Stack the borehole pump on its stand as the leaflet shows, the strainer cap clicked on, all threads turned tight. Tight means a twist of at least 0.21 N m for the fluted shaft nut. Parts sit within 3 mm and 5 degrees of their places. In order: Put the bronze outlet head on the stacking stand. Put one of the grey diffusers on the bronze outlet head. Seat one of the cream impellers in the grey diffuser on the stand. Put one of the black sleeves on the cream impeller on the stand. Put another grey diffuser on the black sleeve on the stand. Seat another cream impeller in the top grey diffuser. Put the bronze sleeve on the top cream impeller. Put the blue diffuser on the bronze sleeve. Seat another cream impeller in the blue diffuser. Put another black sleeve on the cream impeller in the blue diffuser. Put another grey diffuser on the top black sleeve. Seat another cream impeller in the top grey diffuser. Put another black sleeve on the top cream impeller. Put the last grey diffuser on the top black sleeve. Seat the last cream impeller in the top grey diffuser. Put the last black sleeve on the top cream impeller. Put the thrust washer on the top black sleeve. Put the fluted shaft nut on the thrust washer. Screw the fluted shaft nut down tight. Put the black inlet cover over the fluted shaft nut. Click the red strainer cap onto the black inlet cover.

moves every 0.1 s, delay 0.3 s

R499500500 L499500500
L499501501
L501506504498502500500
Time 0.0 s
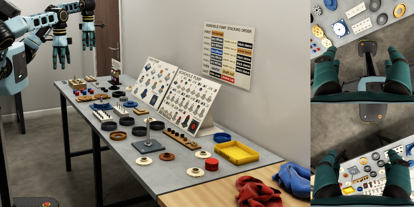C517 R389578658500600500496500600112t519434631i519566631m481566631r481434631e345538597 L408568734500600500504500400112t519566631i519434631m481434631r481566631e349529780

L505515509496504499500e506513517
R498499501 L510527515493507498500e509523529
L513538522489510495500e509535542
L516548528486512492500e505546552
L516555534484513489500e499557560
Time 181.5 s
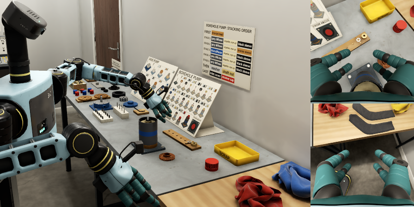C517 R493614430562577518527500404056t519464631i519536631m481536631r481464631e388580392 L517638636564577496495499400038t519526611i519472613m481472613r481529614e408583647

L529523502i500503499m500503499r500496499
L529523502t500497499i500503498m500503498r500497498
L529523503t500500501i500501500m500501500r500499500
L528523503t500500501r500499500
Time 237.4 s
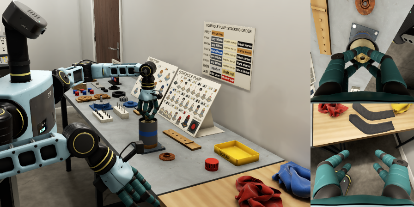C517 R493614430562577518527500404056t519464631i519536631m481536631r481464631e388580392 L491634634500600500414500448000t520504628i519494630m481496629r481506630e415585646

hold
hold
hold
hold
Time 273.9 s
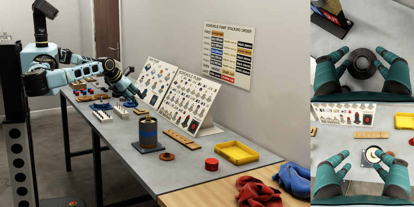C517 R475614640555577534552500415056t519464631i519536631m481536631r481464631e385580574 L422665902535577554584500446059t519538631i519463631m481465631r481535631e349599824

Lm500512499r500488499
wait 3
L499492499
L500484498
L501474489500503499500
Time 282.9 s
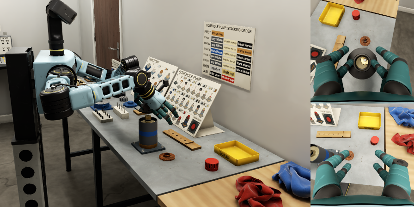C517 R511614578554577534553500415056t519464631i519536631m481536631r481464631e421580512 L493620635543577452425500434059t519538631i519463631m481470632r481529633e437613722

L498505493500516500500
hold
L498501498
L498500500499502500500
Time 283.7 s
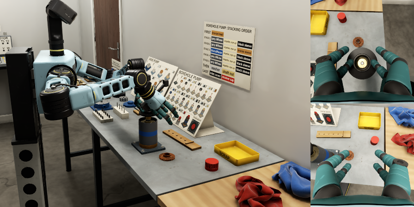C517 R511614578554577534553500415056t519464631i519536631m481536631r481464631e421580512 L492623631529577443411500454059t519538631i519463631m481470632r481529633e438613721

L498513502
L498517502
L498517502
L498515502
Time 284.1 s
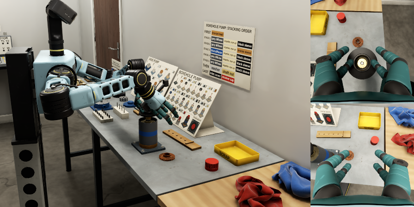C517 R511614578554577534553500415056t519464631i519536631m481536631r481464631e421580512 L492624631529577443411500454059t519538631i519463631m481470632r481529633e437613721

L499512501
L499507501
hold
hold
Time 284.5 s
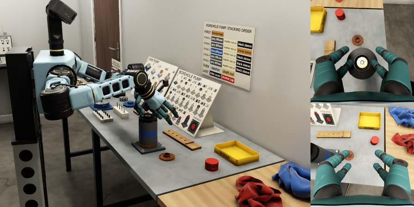C517 R511614578554577534553500415056t519464631i519536631m481536631r481464631e421580512 L492630632529577443411500454059t519538631i519463631m481470632r481529633e435615722

hold
hold
Lm500489500r500511500
Lm500483500r500517500
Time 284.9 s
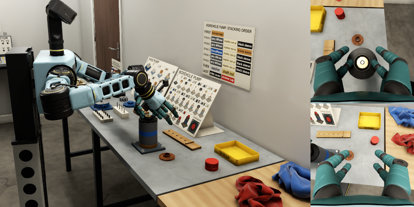C517 R511614578554577534553500415056t519464631i519536631m481536631r481464631e421580512 L492631632529577443411500454059t519538631i519463631m481470632r481530633e435616722

Lm500483500r500517500
Lm500489499r500511499
Lm500499499r500501499
Lm500503499r500497499
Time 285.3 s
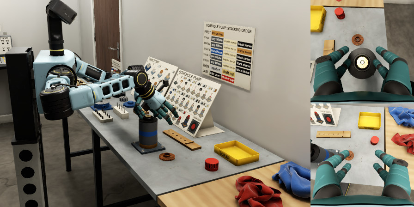C517 R511614578554577534553500415056t519464631i519536631m481536631r481464631e421580512 L492631632529577443411500454059t519538631i519463631m481458633r481542633e435616722

Lm500504499r500496499
Lm500503499
hold
hold
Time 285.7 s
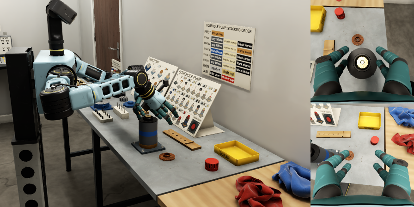C517 R511614578554577534553500415056t519464631i519536631m481536631r481464631e421580512 L492630632529577443411500454059t519538631i519463631m481458631r481542632e435616722

hold
R507506502t500493500i500507500m500507500r500493500 L498490505500499499500
R517514503 L497481511500497499500
R530525504t500495500 L495478528500493500500
R540532504 L493481545500489500500e484497528
R546537505r500499500 L491485558500485500500
R549540506 L490489565500483500500
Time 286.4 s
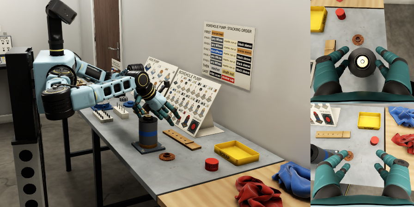C517 R515616578554577534553500415067t519458631i519541631m481541631r481459631e425581513 L491627633531576443412500453059t519538631i519463631m481459631r481541631e435614725

R549542506 L489491568500482500500
R550542505 L489492569501482500500
R551542505 L490492570501482500500
R551542505 L491492570501482501500
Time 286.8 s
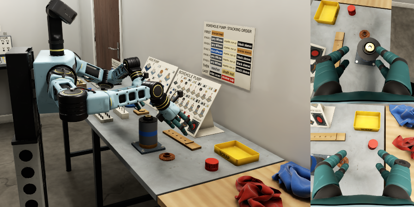C517 R529628579554577535553501415069t519457631i519543631m481543631r481457631e438584518 L490623651539576448421500439059t519538631i519463631m481459631r481542631e426614737

R551541505 L492492570500482501500
R549540505 L493493570500482500500
R542535504 L494493570500482500500e454482527
R534528504 L493492570501482500500e454479524
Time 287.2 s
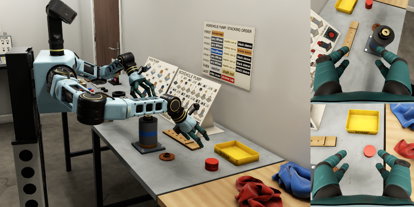C517 R546642581553577535553501415069t519457631i519543631m481543631r481457631e451590527 L487620673549576457434500425059t519538631i519463631m481459631r481542631e412610750

R521518502 L492492570501482500500
R511509501 L490492569501482500500
L488492568501482500500
L485492567501482500500
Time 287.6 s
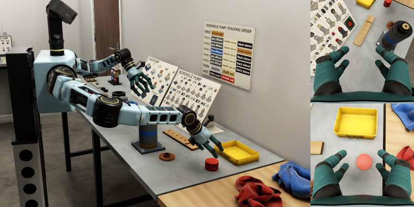C517 R559653582554577535553501415069t519457631i519543631m481543631r481457631e459596537 L486618695556576467450500413059t519538631i519463631m481459631r481542631e397603758

L484492566500482500500
L483492563500483500500
L485493556501485500500
L488493546501487500500
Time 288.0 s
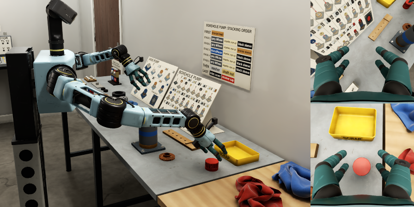C517 R561654582554577534553500415069t519457631i519543631m481543631r481457631e460597538 L482616718561576479468500405059t519538631i519463631m481459631r481542631e380588763

L492495531
hold
hold
hold
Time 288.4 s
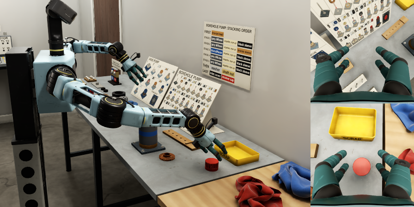C517 R561654582554577534553500415069t519457631i519543631m481543631r481457631e460597538 L478614736564576490485500401059t519538631i519463631m481459631r481542631e369569761

hold
hold
hold
hold
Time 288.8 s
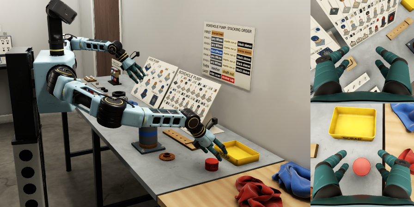C517 R561654582554577534553500415069t519457631i519543631m481543631r481457631e460597538 L478614738564577491486500401059t519538631i519463631m481459631r481542631e368568761

L499500499
L499500498
R500499501
hold
hold
R499499500
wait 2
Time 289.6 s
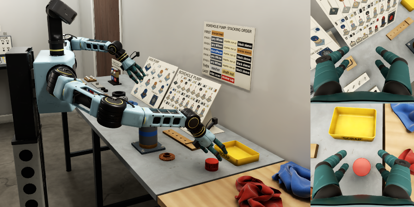C517 R561654583554577534553500415069t519457631i519543631m481543631r481457631e460597539 L478614737564577491486500401059t519538631i519463631m481459631r481542631e368568761

R497507499
R497515500
R497520500499500500500
R498520500
R498517499
R498513500
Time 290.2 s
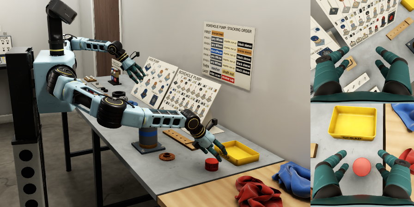C517 R561657583554577534553500415069t519457631i519543631m481543631r481457631e460598539 L478614737564577491486500401059t519538631i519463631m481459631r481542631e368568761

R499508500
R499504500
hold
hold
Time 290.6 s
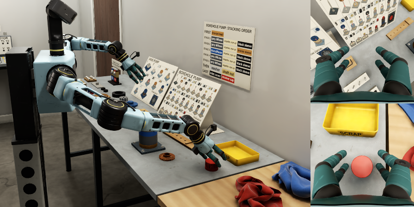C517 R561663583554577533553500415069t519457631i519543631m481543631r481457631e461600540 L478614737564577491486500401059t519538631i519463631m481459631r481542631e368568761

hold
Rt500507500i500494500m500494500r500506500
Rt500513500i500488500m500488500r500512500
Rt500512500i500488500m500488500
Rt500501500i500497500m500497500r500503500
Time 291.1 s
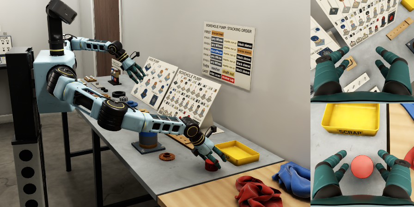C517 R561663583554577533553500415069t519457631i519543631m481543631r481457631e461600541 L478614737564577491486500401059t519538631i519463631m481459631r481542631e368568761

Rt500506499i500489498m500488498r500512498
Rt500516496i500475493m500473493r500528493
Rt500527491i500460484m500458483r500542483
Rt500523491i500466484m500456481r500544481
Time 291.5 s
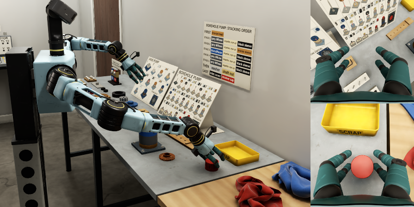C517 R561663583554577533553500415049t519468631i519533631m481535631r481465631e461600541 L478614737564577491486500401059t519538631i519463631m481459631r481542631e368568761

Rt500489504i500516505m500495500r500505500
Rm500494500r500506500
Rm500493500r500507500
Rm500491499r500509499
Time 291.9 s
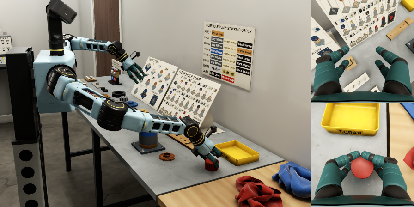C517 R561663583554577533553500415000t519490624i519501621m481533631r481468631e461600541 L478614737564577491486500401059t519538631i519463631m481459631r481542631e368568761

Rm500490499r500510499
Rm500489499r500511499
Rm500488499r500512499
Rm500487498r500513498
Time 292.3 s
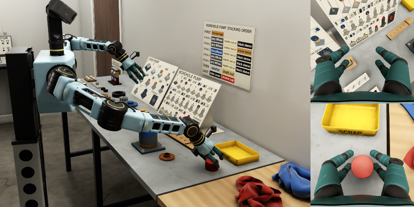C517 R561663583554577533553499415038t519472631i519527631m481534632r481466632e461600541 L478614737564577491486500401059t519538631i519463631m481459631r481542631e368568761

R499498500m500486498r500514498
R499491500m500485498r500515498
R498482501m500484497r500516497
R491471506500497500500m500483497r500517497e495485489
R482463513501494500500m500482496r500518496e492483484
R469459522500490500500m500481496r500519496e487482479
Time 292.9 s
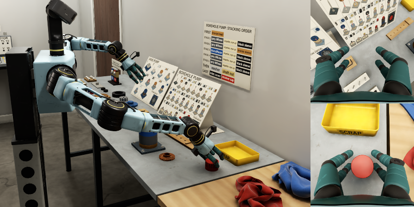C517 R561661583554577533553499415039t519472631i519528631m481533632r481467632e461599540 L478614737564577491486500401059t519538631i519463631m481459631r481542631e368568761

R459460531500487500500m500480496r500520496e486483479
R451461536500484500500m500479495r500520495e484484479
R448462539500483500500m500478495r500521495
R447463540501482501500m500477495r500522495
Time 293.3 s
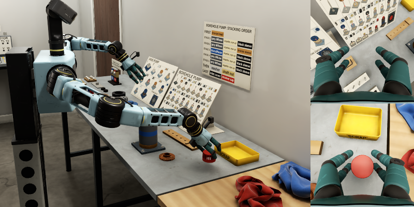C517 R555651587552577537558499419039t519472631i519528631m481533632r481467632e457594534 L478614737564577491486500401059t519538631i519463631m481459631r481542631e368568761

R446464541500482501500m500476494r500523494
R446464541500482501500m500475494r500524494
R446465541500482501500r500525493
R446465541501482501500m500474493
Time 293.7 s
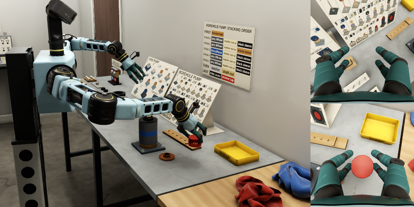C517 R539639600545577545572499430039t519472631i519528631m481533632r481467632e453589528 L478614737564577491486500401059t519538631i519463631m481459631r481542631e368569761

R445466541501481501500m500473493r500526493
R444468542501481501500m500472492r500527492
R444471542500481501500m500471492
R443479543500481501500m500470491r500528491
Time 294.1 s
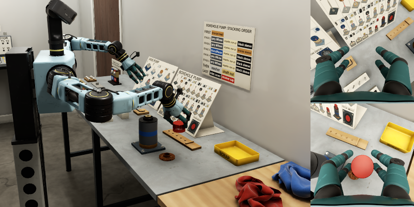C517 R523628613536577553583499445039t519472631i519528631m481533632r481467632e451587527 L478614737564577491486500401059t519538631i519463631m481459631r481542631e368569761

R443487542500481500500m500469491r500529491e511496510
R449497538501483500500m500469490r500530491e511499511
R458504531501486500500m500468490r500530490e510500510
R472505520501490501500m500467489r500531490
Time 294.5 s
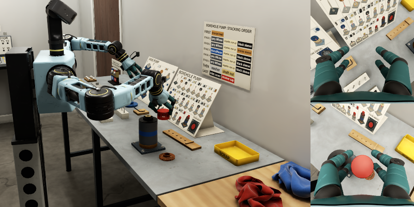C517 R503619628523577560594499465039t519472631i519528631m481533632r481468632e453585529 L478614737564577491486500401059t519538631i519463631m481459631r481542631e368569761

R484503510m500466489r500532489
Rm500465488
R497500501500499500500r500533489
Rm500464487r500534488
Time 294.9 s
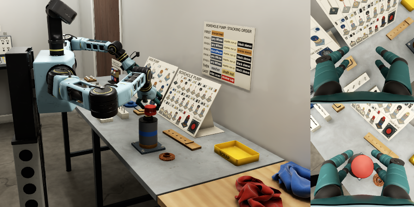C517 R493620636515577562597500476039t519472631i519528631m481533632r481468632e456585531 L478614738564577491486500401059t519538631i519463631m481459631r481542631e368569761

R499500499m500463487
R499501499m500463486r500535487
R499505498m500462486r500536487
R498511498m500461485r500536486
R498514498r500537486
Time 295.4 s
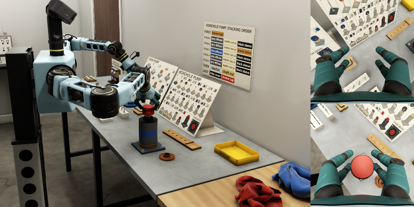C517 R492621637514577562597500478039t519472631i519528631m481533632r481468632e456585531 L478614737564577491486500401059t519538631i519463631m481459631r481542631e368569761

R499514498m500460484r500538485
R499512499
R499510499m500459484r500539485
R499509499
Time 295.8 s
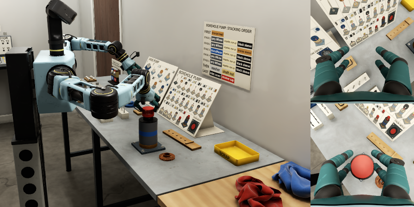C517 R491624636514577562597500478039t519472631i519528631m481533632r481468632e455587531 L478614737564577491486500401059t519538631i519463631m481459631r481542631e368569761

R499507499m500458483r500540484
R499507499
R499507499
R499509499m500457483r500541484
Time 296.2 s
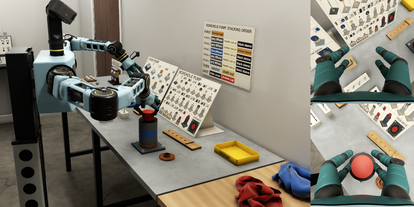C517 R492627636514577562597500478039t519472631i519528631m481533632r481468632e455588531 L478614737564577491486500401059t519538631i519463631m481459631r481542631e368569761

R500510499r500541483
R500510499r500542483
R499510499
hold
